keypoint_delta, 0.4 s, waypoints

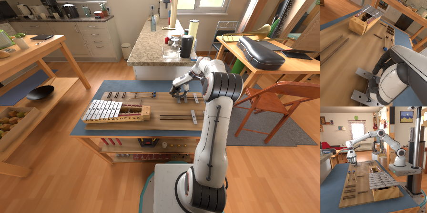R 142 584 620, -1 99 -16, -100 -1 5, 4, tips 24 47 155, 25 84 156, 9 61 93, -14 58 82, -30 58 75. Base. Head 0 48. Camera 1349, 0 74 67, 100 0 0

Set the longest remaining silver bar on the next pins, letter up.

R418474466496499500505499500t501512495i502489495m500503496r499502497l500502497 B500500500 E501500
